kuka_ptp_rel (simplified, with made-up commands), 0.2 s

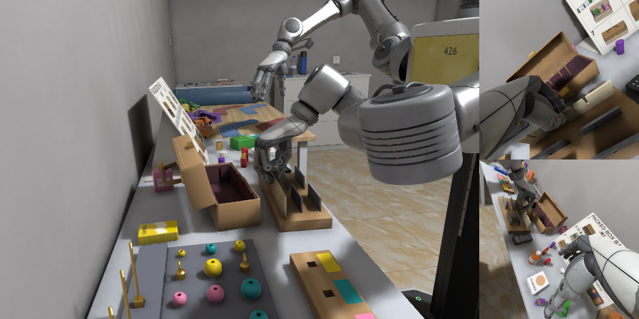R joints 31 128 -50 125 -37 30 135, 422 -392 204, 0 0 -100, 82 57 0, 104, tips 9 -10 133, 25 112 135, 7 113 135, -11 113 131. L joints 71 38 -79 134 39 -99 105, 520 10 71, 0 0 -100, -100 4 0, 0, tips 17 -43 134, 26 -57 135, 7 -58 135, -11 -44 64. Torso joints 625. Base. Camera 698 730 354, -13 -94 -31, -99 15 -3

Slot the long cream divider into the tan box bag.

R: PTP_REL {A1 -0.04, A2 -0.02, A3 0.06, A4 -0.02, A5 -0.02, A6 0.02, A7 0.04}
L: PTP_REL {A1 0.49, A2 0.15, A3 0.79, A4 0.33, A5 1.01, A6 -0.44, A7 -0.09}
L: SET_ring({ring_x 0.0, ring_y -0.8, ring_z -2.9})
